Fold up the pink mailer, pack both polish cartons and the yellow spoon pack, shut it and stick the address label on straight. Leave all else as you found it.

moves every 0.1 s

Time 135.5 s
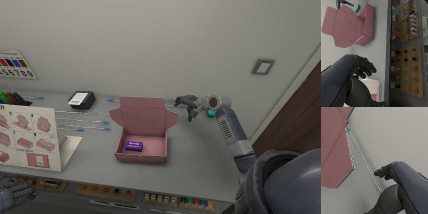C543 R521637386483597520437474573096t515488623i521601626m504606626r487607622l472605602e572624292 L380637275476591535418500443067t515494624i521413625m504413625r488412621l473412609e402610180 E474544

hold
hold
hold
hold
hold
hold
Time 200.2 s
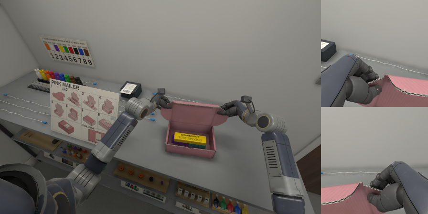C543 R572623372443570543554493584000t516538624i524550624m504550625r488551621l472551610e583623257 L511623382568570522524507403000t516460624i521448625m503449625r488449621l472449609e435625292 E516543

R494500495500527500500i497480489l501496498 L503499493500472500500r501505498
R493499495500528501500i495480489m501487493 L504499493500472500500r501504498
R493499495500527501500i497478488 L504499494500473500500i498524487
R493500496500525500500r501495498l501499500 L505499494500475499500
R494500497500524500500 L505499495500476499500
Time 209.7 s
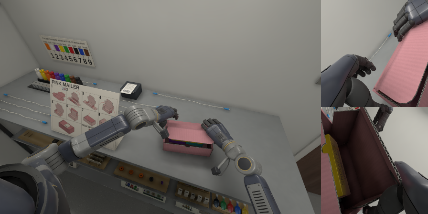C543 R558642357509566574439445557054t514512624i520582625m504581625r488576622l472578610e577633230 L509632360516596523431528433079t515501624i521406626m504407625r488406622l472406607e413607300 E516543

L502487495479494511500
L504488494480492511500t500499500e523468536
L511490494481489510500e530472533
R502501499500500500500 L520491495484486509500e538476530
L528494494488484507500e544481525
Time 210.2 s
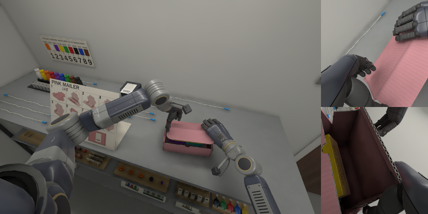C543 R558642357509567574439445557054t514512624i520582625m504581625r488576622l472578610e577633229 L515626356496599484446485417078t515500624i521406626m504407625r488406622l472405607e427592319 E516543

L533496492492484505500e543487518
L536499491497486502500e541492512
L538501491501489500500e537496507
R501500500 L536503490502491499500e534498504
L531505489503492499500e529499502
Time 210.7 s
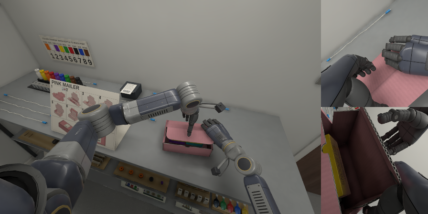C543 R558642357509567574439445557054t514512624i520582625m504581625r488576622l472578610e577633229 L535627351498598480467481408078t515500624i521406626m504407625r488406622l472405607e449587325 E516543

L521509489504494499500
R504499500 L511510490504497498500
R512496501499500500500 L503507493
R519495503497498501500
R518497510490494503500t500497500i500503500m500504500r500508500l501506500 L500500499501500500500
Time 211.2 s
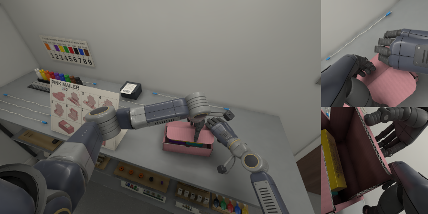C543 R564641358506570571438447558053t515512624i521581625m504581625r488577622l472578610e581632231 L540630348501599484471485406078t515500624i521406626m504407625r488406622l472405607e454589325 E516543

R515501518483491505500 L500500499
R514502524479490506500r500507500l500506500 L500501499501500500500
R513503526478489507500l499504499 L499501499
R511502525479490507500 Li500501500
R509502523481491506500 L498500498501500499500
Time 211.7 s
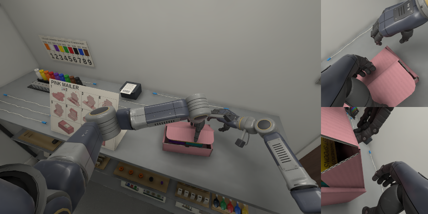C543 R570644371485591538432463563060t515509624i521584625m504584625r488585622l472587609e598613257 L540631347501599486471487405078t515500624i521406626m504407625r488406622l472405607e453589324 E516543

R505506519482492503500
R499513516482494499500 L499501498
R493518511485497495500
R488521505488499491500 L499501498501500500500t499500500
R490516501493500492500
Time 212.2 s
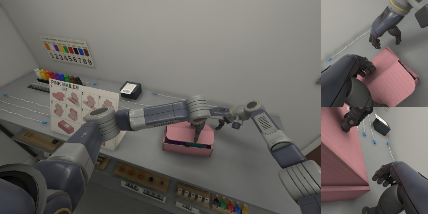C543 R567653376489599509425486565060t515509624i521584625m504584625r488585622l472587609e590596280 L540631347502599488471489405078t515500624i521406625m504406625r488406622l472405607e453590324 E516543

R496506499
hold
R500500498500500499500 Lm499501500
Li500502500
hold
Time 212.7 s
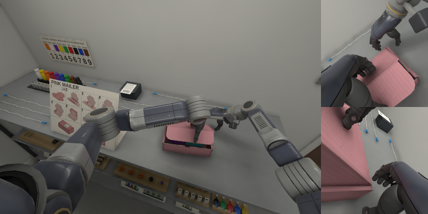C543 R567654377491599508425488565060t515509624i521584625m504584625r488585622l472587609e588596282 L540631347502599488471489405078t514500624i521406625m504406625r488406622l472405607e453590324 E516543

hold
R499498498 L499500499t501500500
R499498497
Lm500502500
hold
hold
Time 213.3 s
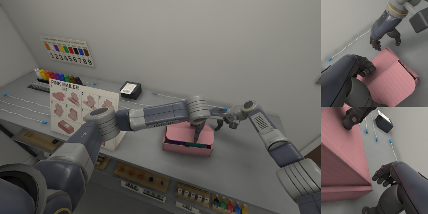C543 R567654376491599508425488565060t515509624i521584625m504584625r488585622l472587609e589596281 L540631347502599488471489405078t515500624i521407625m504407625r488406622l472405607e453590324 E516543

R490499494 L500502497503500499500t500495500m500501500r500504500l501511503
R482499491 L501504496507500498500t500488500i500501500r500511500l501512503
R487499491 L500506496511499497500t500488500m501500500r500511500l501510502
R495498494e503499498 L500507497515499495500t500488500r500511500l500505500
L500507498516500495500t500500501i500502500m500501500r500499500l500498500
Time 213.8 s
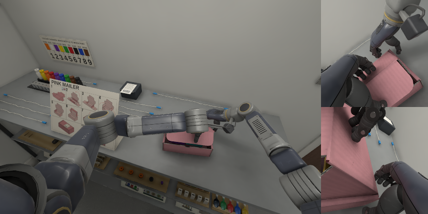C543 R562654374491599508425488565060t515509624i521584625m504584625r488585622l472587609e591599278 L540633347506600504472506404068t515490624i521407625m504407625r488416622l473418609e451593323 E516543

L500508499515500495500t501495500i500505501m500503500l500493500
R499500499 L500508499515500495500t501495499i500506500m500504500r500498500l500494500e494509496
L499508499515500496500t501494499r500501500l500499500e495508496
L500508499515500496500t501495500i500505500m500503500r500501500l500503500e497509495
L501507500514500495500t501495500i500505500m500504500l500504500e497509495
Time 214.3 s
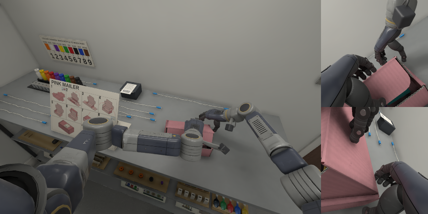C543 R562654374491599508425488565060t515509624i521584625m504584625r488585622l472587609e592598278 L541637348514594532473535410059t514486624i521413625m504411625r488415622l473413610e448598320 E516543

L500507500514500495500t501495500i500505500r500501500
L500507500513500496500t501494500i500504500m500503500l500502500
Ri501500500 L500506500511500497500i500504500m500503500l500502500
L500504501509500497500t502495500i500504500l500502500
L500503500507500497500i500505500m500503500r500501500l500503500
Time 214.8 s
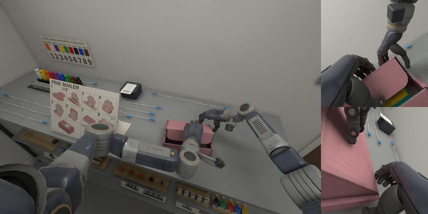C543 R562654374491599508425488565060t515509624i521585625m504584625r488585622l472587609e591598278 L541640349521584551475555420050t514482624i521416625m504416625r488416622l473418610e447603318 E516543

L500503500505500498500t502496500i500505500
R499499498 Lt502496500m500502500
L500501500501500500500t502495500i500505500m500502500l500501500
Lm500502500r500501500l500502500
Lm500502500
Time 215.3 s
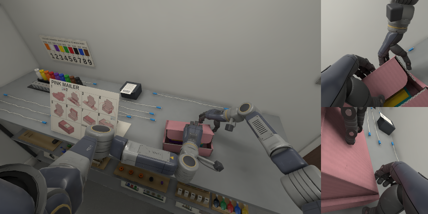C543 R562654374491599508425488565060t515509624i521585625m504584625r488585622l472587609e592598278 L541640349522581555476559423047t514481624i521418625m504418625r488417622l472421610e447604317 E516543

Lt502494499i500505500m500502500
Ri500499501 L500503499501500499500r500501500
L500508497504499499500
L500510496
L500508496498500500500t501496500r500501500e502500500
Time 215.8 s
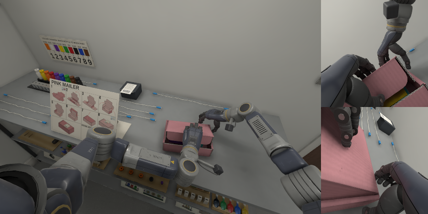C543 R562654374491599508425488565060t515509624i521585626m504584625r488585622l472587609e592599278 L541642348522579558477562425046t515480624i521418626m504419625r488418622l472422610e448605316 E516543

L500505497494500502500
Ri501499499 L500503498491500503500
L500503499488500504500t500494499r500501500
L499501500484500505500
Ri501499500 L500500500481500505500e500491506
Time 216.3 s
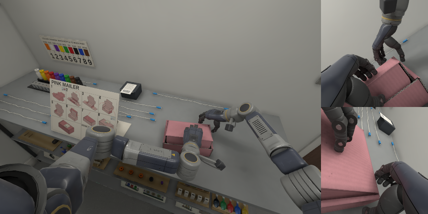C543 R562654374491599508425488565060t515509624i521584625m504584625r488585622l472587609e592599278 L541644346518588545475548416046t516480624i521420625m504419625r488419622l472422610e448604317 E516543

L500501501480500506500m500502500r500501500
L500502501480500506500t500497500
L500504500481500505500
L500505500483500505500t500495499i500503499m500503500r500501499l500503500e505491505
L500507499486501504500t500493499i500504500m500504500e506493504
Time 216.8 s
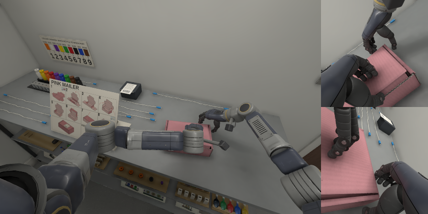C543 R562654373491599508425488565060t515509624i521584625m504584625r488585622l472587609e592599278 L541646345507599508472509405040t516477624i521423625m504419625r488420622l472422610e450599320 E516543

L500508499490500503500t500492499i500504500m500505500r500501500e504498502
Ri500499500 L499508498495500501500t500499500i500502500l500498500e502501500
L499506498t499510501i500498500r500503500e500502499
hold
Lt499512501m500502500
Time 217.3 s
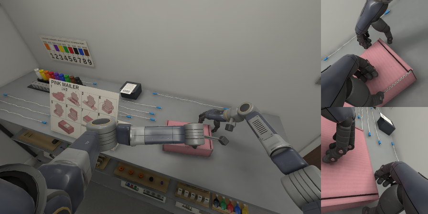C543 R562654373491599508425488565060t515509624i521584625m504584625r488585622l472587609e592599278 L541649345505600499471500404038t515478624i521425625m504424625r488423621l472422610e451598320 E516543

Lt500505500m500502501
hold
L499499499
Lt500499500m499501501
hold
hold
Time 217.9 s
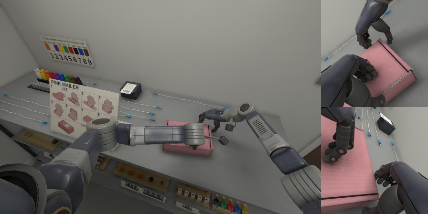C543 R562654373491599508425488565060t515509624i521584625m504584625r488585622l472587609e592598278 L541649345505600499471500404042t515482624i521424625m504425626r488424621l472422610e451598320 E516543

hold
R499491498t500505500m500495500r500495500l500493500 L499487499t500495500i500505500m500507500r500504500l500503500
R499482498 L497473499500501500500m500506499
R500476499t500505500m500495500r500495500l500494500 L486467498501505499500i500505500m501507499r500504500l500504500
R500474498t500504500m500496500r500496500 L472470496502510499500t500496500i500505500m500506499r500504500l500504500e465489502
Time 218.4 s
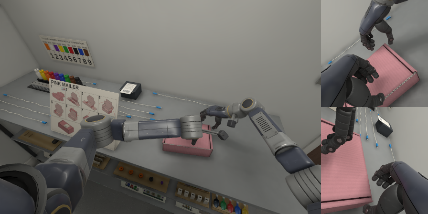C543 R562646373491599508425488565052t515514624i521583625m504579625r488579622l472580609e593597277 L536638344506600499466501406031t515477624i521430625m504432625r488428621l472426610e447596321 E516543

R500473497501501500500t501510499i499493500 L460477494503515499500i500504500m500505500r500504500l500504500e448491496
R502473496501501501500t500502500i500496500 L452484493503519498500t500497500i500505500m500504500r500504500l500504500e437495486
R508472493503502503500i500495500 L449487493503520498500t500496500i500505500m500504500r500504500l500505500e433496477
R513472490505504505500 L450487493504520498500t500496500i500505500m500505500r500504500l500505500e435490471
R519474486507506507500 L451487492504520498500t500496500i500505500m500504500r500504500l500506500
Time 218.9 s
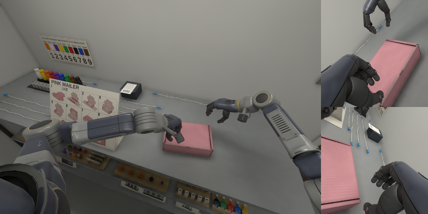C543 R567631370486598515429480568045t515517624i521577625m504577625r488577622l472580609e601595272 L511629341510599504435509425018t515472624i521437625m504440625r488434621l472433610e414591312 E516543

R522476484508507508500 L451487492503519499500t500496500i500505500m500504500r500504500l500506500
R522477484508507508500 L450487493503519499500t500496500i500505500m500505500r500504500l500506500
R522477484508506508500e512510474 L450488494502520499500t500496500i500505500r500504500l501506500
R520478485507506507500 L450488494502520498500t500496500i500505500m500505500r500504500l501506500
R518481487507506506500 L452487495503518498500t500496500i500505500m500505500r500504500l500506500
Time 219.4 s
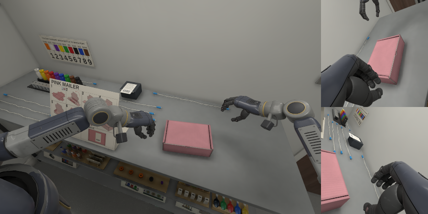C543 R578618363476592532443460571045t515517624i521577625m504577625r488577622l472580609e608602257 L483622338514599506413515454005t515466624i521445626m504446625r488441621l473443610e387580288 E516543

R515484489506504506500 L460489496503516498500t500496500i500506500r500504500l500505500
R512488491504503504500 L470492496502513499500t500496500r500504500
R507494495502502502500 L484495498500507499500t500495500r500504500
R502498499 Lt500495500r500504500
Lt500495500r500504500
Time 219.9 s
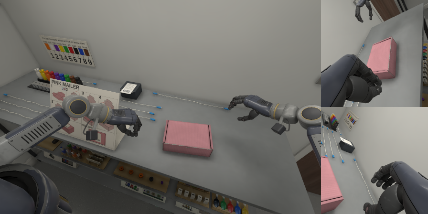C543 R583614361473588538448453571045t515517624i521577625m504577625r488577622l472580609e609605251 L473619337517598506407518468000t515460625i521449626m504449625r488447621l472447610e383583276 E516543

L500500499500500501500t500494498i500504498m500502499
Lt501492497i499505498
Lt500497499i499503499m500501500
R502501498500501500500 Lt500497499
R508505500500505500500
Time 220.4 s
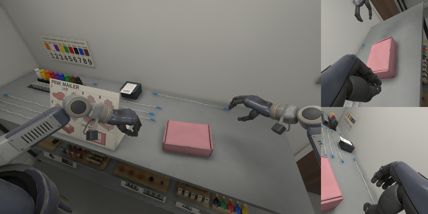C543 R583614361473588538448453572045t515517624i521577625m504577625r488577622l472580609e609605251 L473619337516598506407517468000t515459624i521449626m504450625r488449621l472447610e383582276 E516543

R517510502500510499500
R527514503500516499500e501505488 Lt501497499
R537517502502521499500e501507483
R544518500504524498500e499510479
R549516497507526498500e496513477
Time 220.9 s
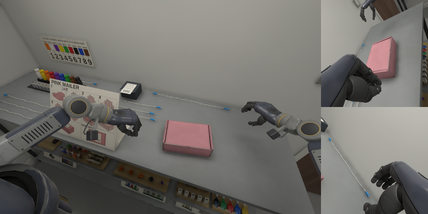C543 R603623362491587548477451584045t515517624i521577625m504577625r488577622l472580609e609609243 L473619337516598506407517468000t515459624i521449626m504450625r488449621l472447610e383582276 E516543

R550511494510527498500e494514475
R547505490514526498500e492515474
R542498486518523498500e490515473
R533490482520519497500e487515474
R522485480521514497500e486514476 Lt501496499
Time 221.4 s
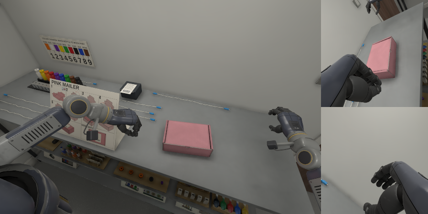C543 R627622356520568571509427567045t515517624i521577625m504577625r488577622l472580609e604617228 L473620337516598506407517468000t515459624i521449626m504450625r488449621l472447610e383583276 E516543

R512485480522509498500
R503489480520504498500e487510481
R495495482516499498500e490507483 Lt501497499i500503499
R489501485513495499500e492505487
R487506488509494500500e495503490
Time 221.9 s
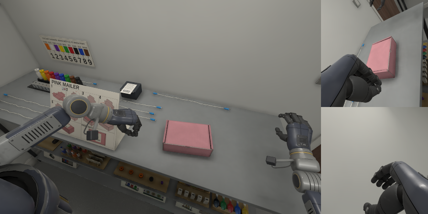C543 R626618348523543587509410542045t515517624i521577625m504577625r488577622l472580609e597623217 L473619337516598506407517468000t515459624i521449626m504450625r488449621l472447610e383583276 E516543

R487508491506494500500e497501493 Lt501496499
R489507493503494501500e498500495
R492504495501496501500
R496502497
Lt501497499
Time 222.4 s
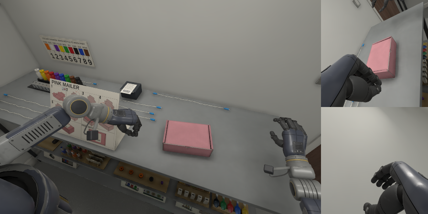C543 R621621345515538591506407537045t515517624i521577625m504577625r488577622l472580609e595623214 L473620337516598506407517468000t515459624i521449626m504450625r488449621l472447610e383583276 E516543

hold
hold
hold
hold
R501499499
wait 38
B501501501
B504505508
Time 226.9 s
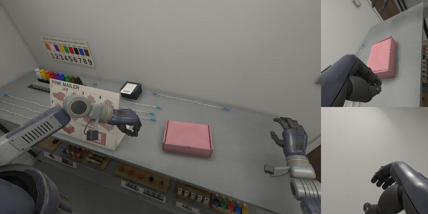C543 R621621346515538591506407537045t515517624i521577625m504577625r488577622l472580609e595623215 L473619337516598506407517468000t515459624i521449626m504450625r488449621l472447610e383583277 E516543

B508512520
B514521533
R496499503 B519528545
R495499503 B523535555
B525540562
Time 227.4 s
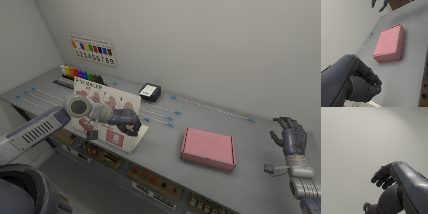C543 R621621346515538591506407537045t515517624i521577625m504577625r488577622l472580609e595623215 L472620338516599506407517468000t515459624i521449626m504450625r488449621l472447610e382583277 E516543

B527544568
B528546572
B529547574
B529546573
B528545570
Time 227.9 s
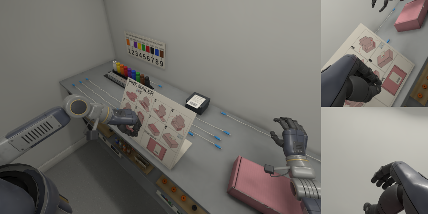C543 R621621345515538591506408538045t515517624i521577625m504577625r488577622l472580609e596623214 L473620337516598506407517468000t515459624i521449626m504450625r488449621l472447610e383582276 E516543

B526542565
B523537558
B520530549
B516524539
B511516527
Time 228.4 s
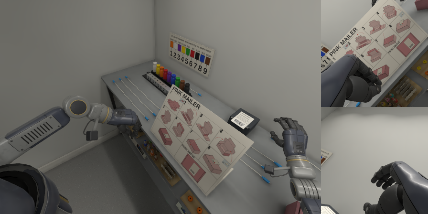C543 R622621345515538591506408538045t515517624i521577625m504577625r488577622l472580609e596623215 L473620336517598506407518468000t515459624i521449626m504450625r488449621l472447610e382582275 E516543

B506508514
hold
hold
hold
hold
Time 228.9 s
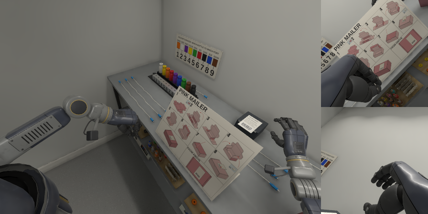C543 R621621346515538591506407537045t515517624i521577625m504577625r488577622l472580609e595623215 L473619337516598506407517468000t515459624i521449626m504450625r488449621l472447610e382583277 E516543

hold
hold
hold
hold
E498500
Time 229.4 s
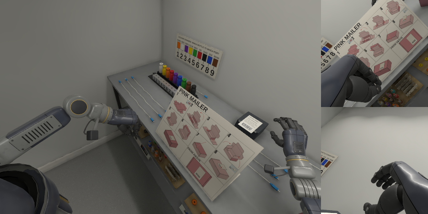C543 R621621346515538591506407537045t515517624i521577625m504577625r488577622l472580609e596623214 L473620337516598506407517468000t515459624i521449626m504450625r488449621l472447610e383583276 E516543

E483501
E455502
E422504
E397505
E387506
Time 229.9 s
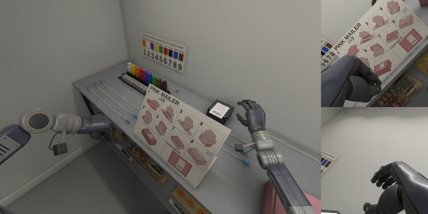C544 R584621375489538592496407538045t515517624i521577625m504577625r488577622l472580609e596623242 L444619326514598510419517444000t515459624i521449626m504450625r488449621l472447610e374582242 E500544

E397505
E424504
hold
hold
hold
